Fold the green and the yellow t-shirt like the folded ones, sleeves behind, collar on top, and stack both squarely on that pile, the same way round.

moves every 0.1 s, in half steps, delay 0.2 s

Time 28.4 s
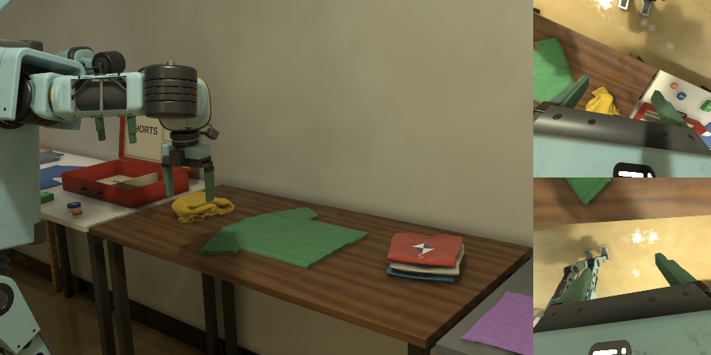C515 R451612606500600500585500448110e457540531 L390592685499600500414499551110e316544703

hold
B501499500
B502497499
B504494498
B506490498
B507486497
B509483496
B511481495
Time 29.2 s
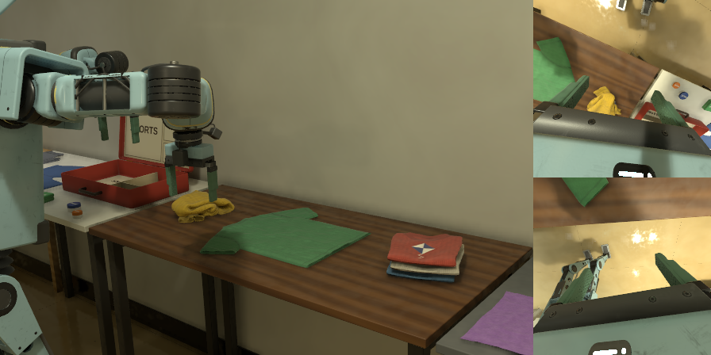C515 R454612606501600500585499448110e459540531 L393592685499600500414499552110e320544703

B513478495
B515475494
B516473493
B517471493
B518468493
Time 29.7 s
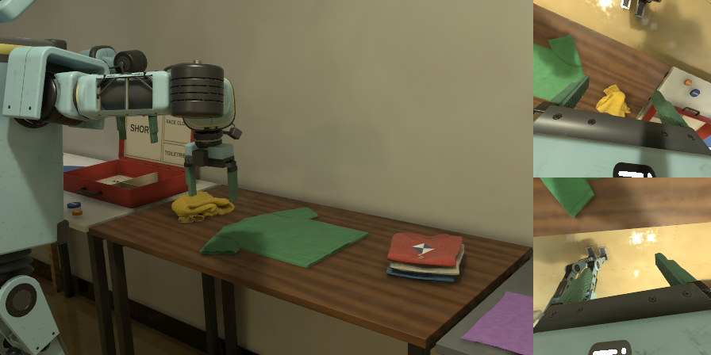C515 R467612603501600500584499446110e471540528 L408592683499600500415499553110e335544703

B519466492
B520464491
B521463491
B522462491
B522462491
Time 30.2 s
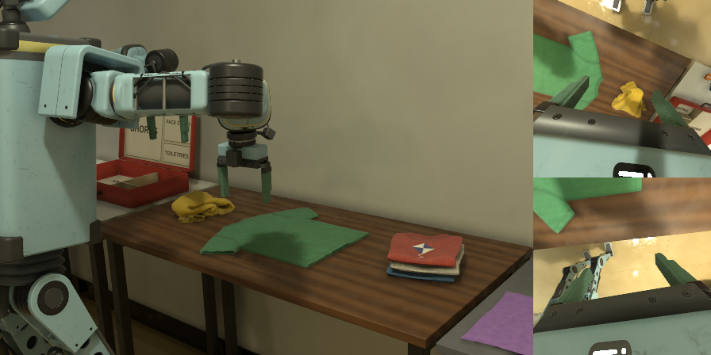C515 R487612598501600500583500444110e489540523 L430592680499600500417499556110e358544702

B523461490
B522461490
B522461490
B522461491
B523461491
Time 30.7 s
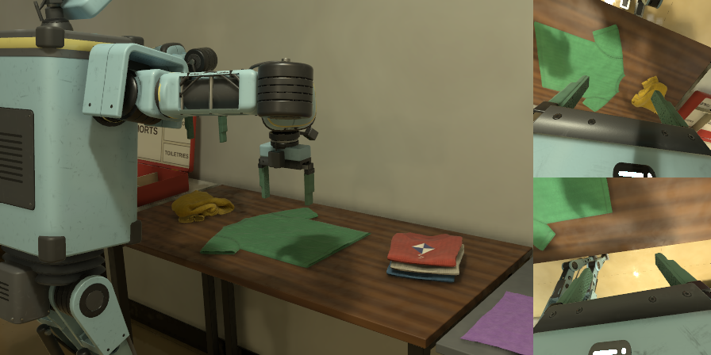C515 R511612592501600500581500441110e510540516 L458592675499600500419499559110e386544700

B522462491
B521464491
B520465492
B519466492
B518468492
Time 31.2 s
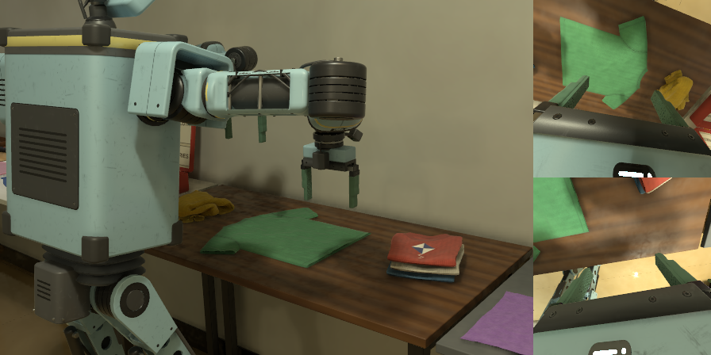C515 R535613585500600500578500438110e532540509 L485592670499600500421499561110e414544697

B517471493
B516473494
B514476494
B512478494
B511481495
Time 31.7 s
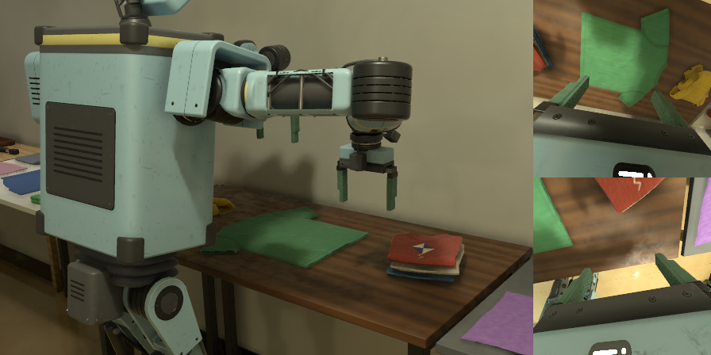C515 R554613578500600500577500436110e548540503 L506592665499600500423499564110e436544694

B509484496
B507488497
B506491498
B504494499
B502497499
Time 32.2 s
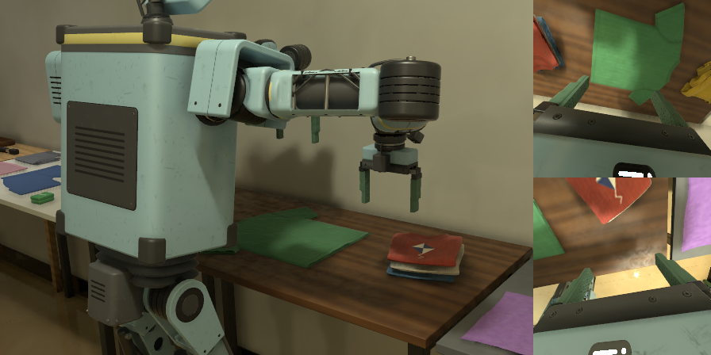C515 R565613574500600500576500434110e558540499 L519592661499600500424499565110e449544692

hold
hold
hold
hold
hold
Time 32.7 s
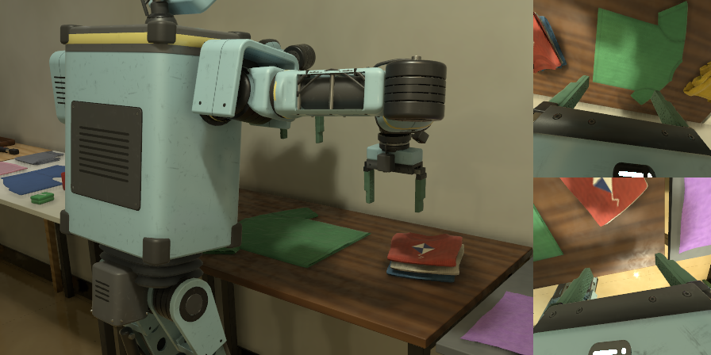C515 R567612573500600500575500434110e560540498 L520592661499600500424499565110e451544692

hold
hold
R502500500500502500500
R504502500502504500500
R506504499502504500500e497516494
R506504501502506500500e498508496
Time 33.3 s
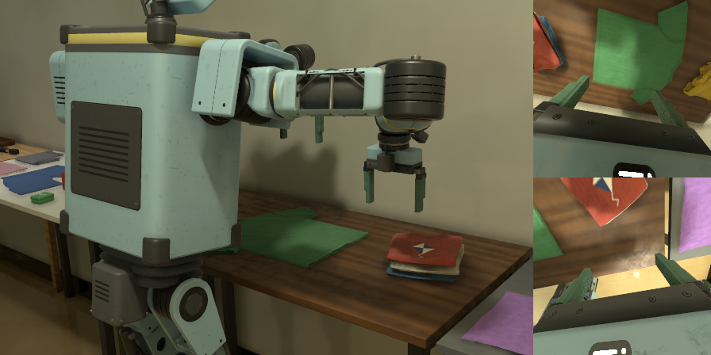C515 R567612573501600500575500434110e560540498 L520592661499600500424499565110e451544692

R508502503502508500500e498514496
R508506503504508502500e495524494
R509508505504508502500e496530496
R509508509504508502500e496534498
R508510515504508504500e499538506
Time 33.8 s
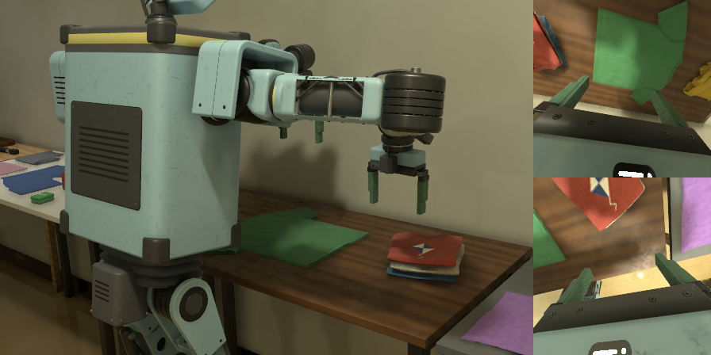C515 R569614574500600502571502429110e559546497 L520592661499600500424499565110e451544692

R506508522506506501500e501538508
R505510526506506501500e503540514
R501514528504504504500e506544518
R501508534504504504500e508540523
R502504542504502502500e511536529
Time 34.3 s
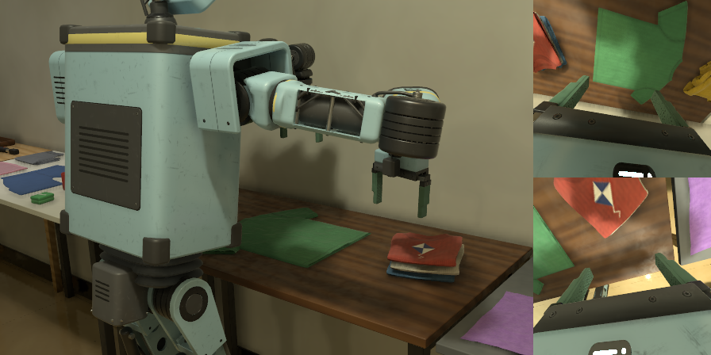C515 R571616578499600507566506425110e559556498 L520592661499600500424499565110e451543692

R498506544504500500500e513534535
R497502549504498500500e514530539
R495502551502496500500e516528545
R499492554504494498500e517520547
R495494553502494498500e517516549
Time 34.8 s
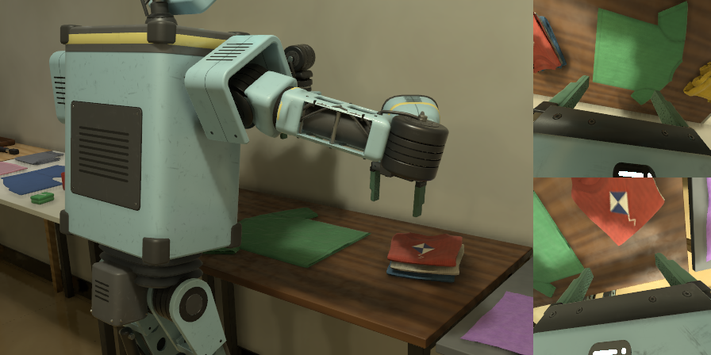C515 R570618589497599511565510424110e562566507 L520592661499600500424499565110e451544692

R497488555502494496500e519508550
R497486553499494494500e519504552
R494488547499492494500e517502551
R496484545499492492500e515496547
R498484540499494492500e512492543
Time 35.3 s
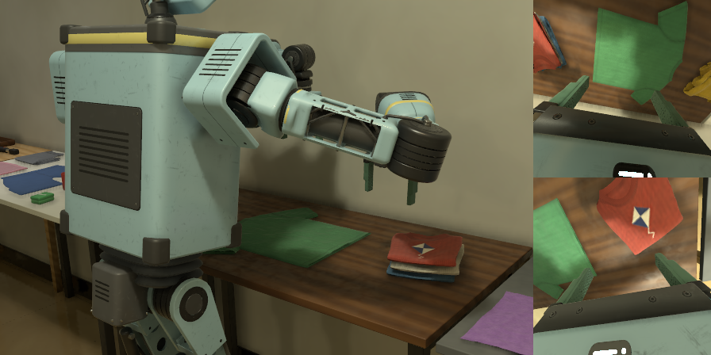C515 R570616603499599512569509428110e567569520 L520592661499600500424499565110e451544692

R499482536499494492500e512488539
R499484530499494492500e509490533
R501486526499496492500e509490529
R502488520499498494500e506490524
R500492516500498496500e504492518
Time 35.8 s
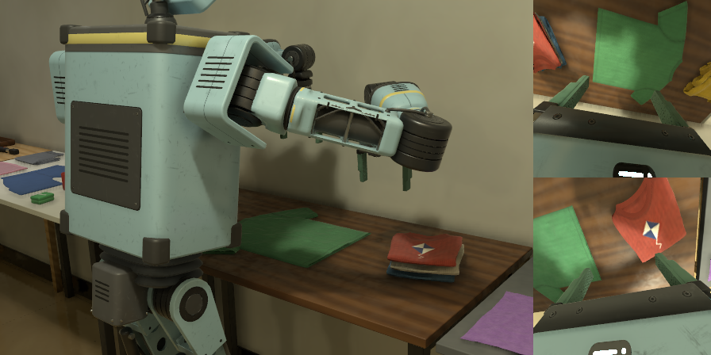C515 R569611614506599511574503433110e570567532 L520592661499600500424499565110e451544692

R499492510500498498500
R500496504
hold
hold
hold
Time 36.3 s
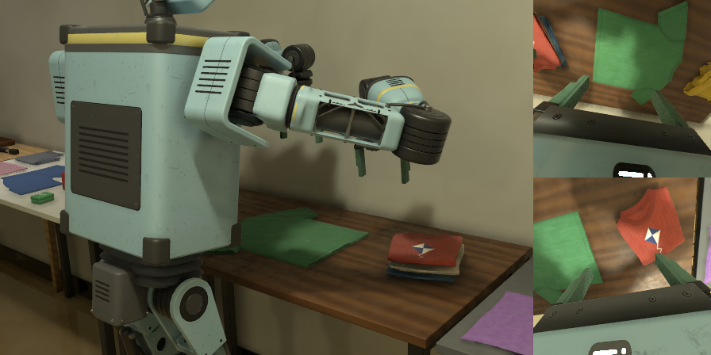C515 R569609617509599510575500434110e571566536 L520592661499600500424499565110e451543691

R493504531500500498491 L501514536506500495491
R488510561502500498482 L505530572509500491482
R487514576502500498500 L505538590509500491500
R487514574502500498491 L505534588511500491489
R487512570502498498500 L504534584511500489500
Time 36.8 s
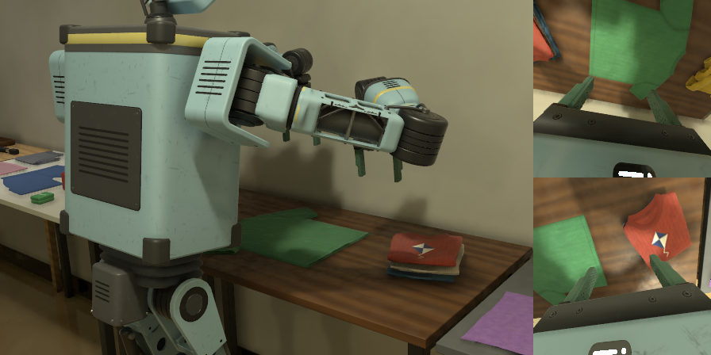C515 R568611626509599511575500434092e571567543 L521596671503600505424499565092e448545694

R489512569504498498491 L506534582511500489491
R489512571504500498500 L504534584511502489500
R487514572502500498491 L504536584511502489491
R487514572502500498500 L504536586511500489500
R487512570504500496491 L506534584511500491491
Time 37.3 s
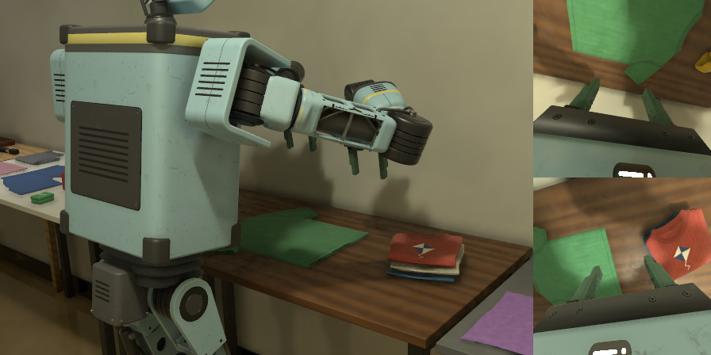C515 R565614645511599513575500434068e569571561 L522606694513598514425500566068e440549699

R487510570e480496562 L506534586513500491500
R487512572502500498491 L506534584513500489491
R489512571502500498500 L504534584511500489500
R488512565504500498500 L504532580509500491500
R492508541 L503520550507500493500
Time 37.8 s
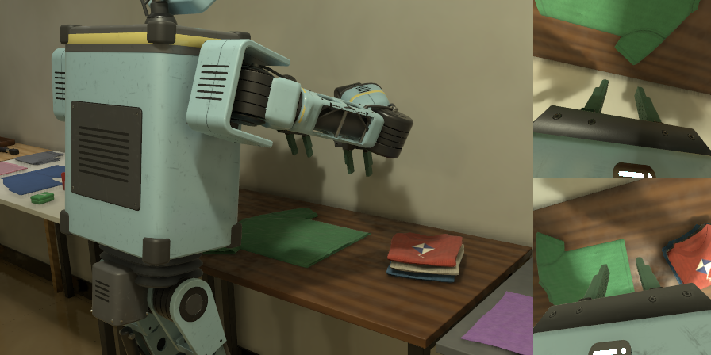C515 R561618665513598514576499434047e563572579 L523615717521595525425500566048e436554702

L501506514
hold
hold
hold
hold
